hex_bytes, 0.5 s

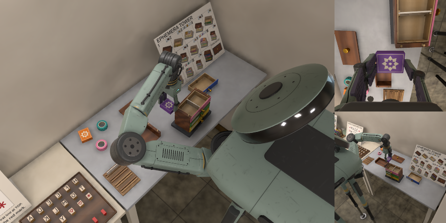R 11 1018 793, -1 100 0, 75 1 -66, 61. Base. Camera 2005, 0 81 59, 100 0 0

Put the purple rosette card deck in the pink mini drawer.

B45A8F8727F07FB769863800800800
